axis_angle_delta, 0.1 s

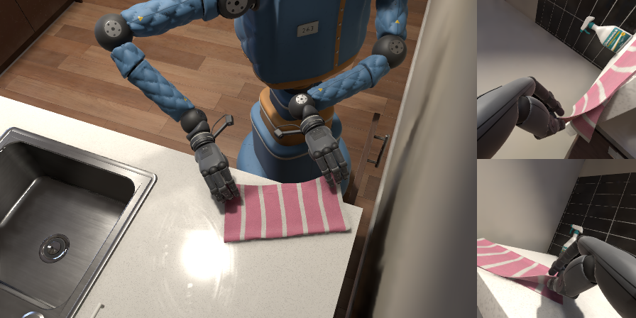R 493 -441 942, 71 15 -68, 70 -22 68, 5, tips 17 35 124, 24 56 126, 6 57 124, -14 61 123. L 566 -201 941, 78 8 -62, -62 21 -76, 4, tips 17 -36 124, 24 -57 126, 6 -57 125, -14 -58 122. Camera 990 -549 1817, -55 15 -82, 38 92 -8

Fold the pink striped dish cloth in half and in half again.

right position: 0.0 0.0 0.0; gripper: 3.4; thumb: 0.0 -1.4 0.0; index: 0.2 1.6 -0.1; middle: 0.0 1.4 0.0; ring: -0.1 0.9 -0.1
left position: 0.0 0.0 0.0; gripper: 3.4; thumb: 0.0 1.5 -0.1; index: 0.2 -1.4 0.0; middle: 0.0 -1.5 0.0; ring: -0.1 -1.4 0.0
